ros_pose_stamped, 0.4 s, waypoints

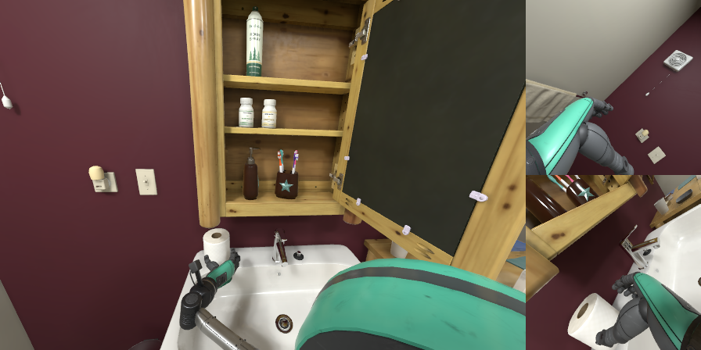R 544 -410 109, 87 -47 -16, -48 -88 0, 82, tips 15 -2 125, 21 95 126, 4 96 126, -13 96 121, -27 93 108. L 519 331 490, 46 -89 -8, -89 -45 -8, 96, tips 15 12 123, 21 -106 124, 4 -106 125, -13 -107 122, -28 -104 102. Camera 82 -72 593, 60 -75 -28, -77 -63 4
right_pose: {position: {x: 0.5440, y: -0.4100, z: 0.1087}, orientation: {x: 0.738, y: -0.190, z: 0.627, w: 0.160}}
right_gripper: {position: 0.0822}
right_thumb: {thumb_x: 0.0148, thumb_y: -0.0018, thumb_z: 0.1247}
right_index: {index_x: 0.0207, index_y: 0.0951, index_z: 0.1259}
right_middle: {middle_x: 0.0043, middle_y: 0.0958, middle_z: 0.1256}
right_ring: {ring_x: -0.0126, ring_y: 0.0959, ring_z: 0.1214}
right_little: {little_x: -0.0267, little_y: 0.0928, little_z: 0.1078}
left_pose: {position: {x: 0.5192, y: 0.3310, z: 0.4904}, orientation: {x: 0.610, y: -0.408, z: 0.594, w: 0.330}}
left_gripper: {position: 0.0960}
left_thumb: {thumb_x: 0.0150, thumb_y: 0.0120, thumb_z: 0.1231}
left_index: {index_x: 0.0211, index_y: -0.1056, index_z: 0.1242}
left_middle: {middle_x: 0.0040, middle_y: -0.1062, middle_z: 0.1253}
left_ring: {ring_x: -0.0126, ring_y: -0.1069, ring_z: 0.1215}
left_little: {little_x: -0.0281, little_y: -0.1044, little_z: 0.1022}

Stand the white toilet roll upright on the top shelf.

right_pose: {position: {x: 0.5535, y: -0.4139, z: 0.0988}, orientation: {x: 0.737, y: -0.191, z: 0.629, w: 0.156}}
right_gripper: {position: 0.0821}
right_thumb: {thumb_x: 0.0148, thumb_y: -0.0009, thumb_z: 0.1247}
right_index: {index_x: 0.0207, index_y: 0.0957, index_z: 0.1258}
right_middle: {middle_x: 0.0043, middle_y: 0.0956, middle_z: 0.1256}
right_ring: {ring_x: -0.0127, ring_y: 0.0962, ring_z: 0.1214}
right_little: {little_x: -0.0276, little_y: 0.0956, little_z: 0.1066}
left_pose: {position: {x: 0.5191, y: 0.3311, z: 0.4904}, orientation: {x: 0.610, y: -0.408, z: 0.594, w: 0.330}}
